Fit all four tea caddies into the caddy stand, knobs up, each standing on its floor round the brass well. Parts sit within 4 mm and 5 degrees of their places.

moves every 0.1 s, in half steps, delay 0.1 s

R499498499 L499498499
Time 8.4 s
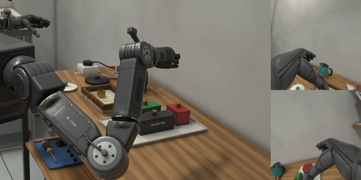C520 R526596592491545589598487517080t513490603i518589604m503590605r489590602l476588586e492636500 L415602702589545494476535410081t513510603i518411604m503411605r489410602l476412586e312636664

B500497496
B500490485
B500481470
B500471455
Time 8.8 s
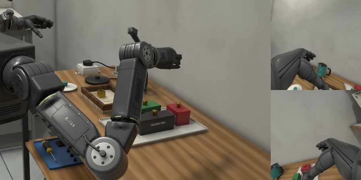C520 R529596584495545589598486512080t513490603i518589604m503590605r489590602l476588586e492636492 L423602699589545489472535411081t513510603i518411604m503411605r489410602l476412586e320636665

B500463444
B499458436
B498456431
B498455429
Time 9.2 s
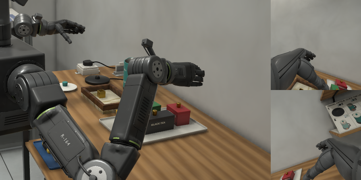C520 R543596537515545588599487490080t513490603i518589604m503590605r489590602l476588586e487636460 L465602672584545470453535419081t513510603i518411604m503411605r489410602l476412586e351636663

R494498499 B499455431
B499459437
B499465446
B499472457
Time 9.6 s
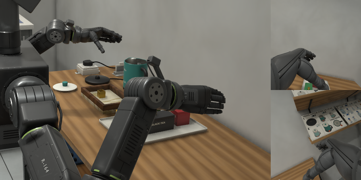C520 R546597499529544585596487474080t513490603i518589604m503590605r489590602l476588586e477636430 L492602645578546457440535428081t513510603i518411604m503411605r489410602l476412586e382636655

B500481471
L494502507 B500491486
hold
hold
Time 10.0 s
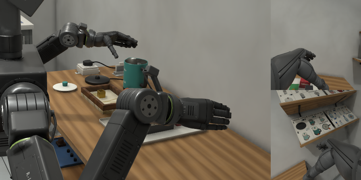C520 R545596487534545583594487469080t513490603i518589604m503590605r489590602l476588586e472636421 L499602636576545453436535432081t513510603i518411604m503411605r489410602l476412586e391637651

hold
hold
hold
E511501
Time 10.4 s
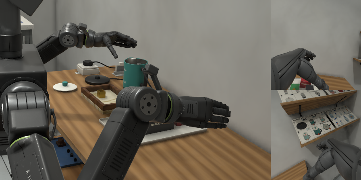C520 R545596488534545583594487469080t513490603i518589604m503590605r489590602l476588586e472636422 L499602637576545453436535432081t513510603i518411604m503411605r489410602l476412586e391636652

E536504
E570507
E601510
E623512
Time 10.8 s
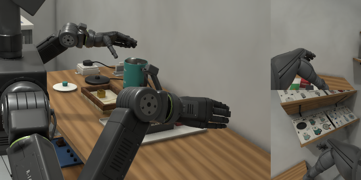C520 R545596488534545583594487469080t513490603i518589604m503590605r489590602l476588586e472636422 L499602637576545453436535431081t513510603i518411604m503411605r489410602l476412586e391636652

E631513
E623512
E600510
E565506
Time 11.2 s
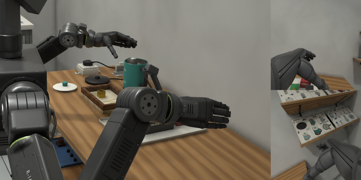C520 R545596488534545583594487469080t513490603i518589604m503590605r489590602l476588586e472636422 L499602637576545453436535431081t513510603i518411604m503411605r489410602l476412586e391636652

hold
hold
hold
hold
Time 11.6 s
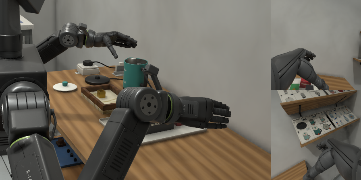C520 R545596488534545583594487469080t513490603i518589604m503590605r489590602l476588586e472636422 L499602637576545453436535431081t513510603i518411604m503411605r489410602l476412586e391636652

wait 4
Li501500500r500511501l500503502
Lm501500500r500539494l501520506
Li502500500m502500500r501552474l505547495
Lr502542458l506552471
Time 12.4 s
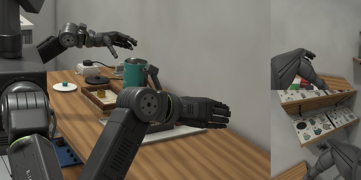C520 R545596488534545583594487469080t513490603i518589604m503590605r489590602l476588586e472636422 L499602637576545453436535431081t513510603i519411604m504411605r490447596l478434592e391636652

Lr502520460l504534461
Lr501504477
hold
Lr500500498l500499496
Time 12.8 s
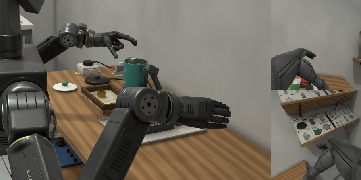C520 R545596488534545583594487469080t513490603i518589604m503590605r489590602l476588586e472636422 L499602637576545453436535431081t513511603i520411604m505411605r492466556l482468553e391636652

L500500500r500500499l501499497
L505506502501502502500l500499498e507502501
L517516503502506505500l501500499e517502503
L528528505502510510500l500500499e529504507
